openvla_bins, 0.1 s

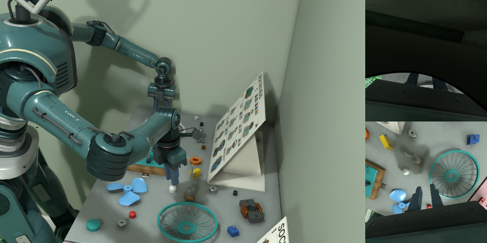R -31 166 1340, 7 84 54, 53 43 -73, 21. L -95 -40 1938, -9 87 48, 98 16 -11, 29. Base. Camera 882, 8 -88 -46

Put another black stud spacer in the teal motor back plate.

128 128 128 128 128 128 49 128 128 128 128 128 128 1 128 128 128
